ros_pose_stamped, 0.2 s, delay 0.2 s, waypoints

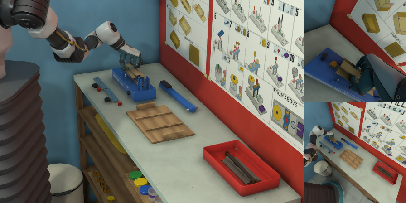R 630 -360 80, -2 -4 -100, 51 -86 2, 10, tips 19 29 107, 19 63 108, 6 45 63, -10 43 56, -22 41 51. Base. Camera -1344 -776 859, 90 15 -42, 16 -99 0
pose: {position: {x: 0.6303, y: -0.3596, z: 0.0803}, orientation: {x: 0.964, y: 0.266, z: -0.016, w: 0.016}}
gripper: {position: 0.0101}
thumb: {thumb_x: 0.0187, thumb_y: 0.0289, thumb_z: 0.1068}
index: {index_x: 0.0187, index_y: 0.0633, index_z: 0.1083}
middle: {middle_x: 0.0062, middle_y: 0.0447, middle_z: 0.0629}
ring: {ring_x: -0.0097, ring_y: 0.0429, ring_z: 0.0557}
little: {little_x: -0.0215, little_y: 0.0415, little_z: 0.0510}
base: {forward: 0.0000, left: 0.0000, turn_left: 0.000}

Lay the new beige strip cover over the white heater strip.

pose: {position: {x: 0.6283, y: -0.3599, z: 0.0763}, orientation: {x: 0.961, y: 0.277, z: -0.007, w: 0.012}}
gripper: {position: 0.0000}
thumb: {thumb_x: 0.0187, thumb_y: 0.0369, thumb_z: 0.1028}
index: {index_x: 0.0197, index_y: 0.0542, index_z: 0.1037}
middle: {middle_x: 0.0063, middle_y: 0.0447, middle_z: 0.0628}
ring: {ring_x: -0.0098, ring_y: 0.0431, ring_z: 0.0553}
little: {little_x: -0.0208, little_y: 0.0406, little_z: 0.0519}
base: {forward: 0.0002, left: 0.0001, turn_left: 0.000}
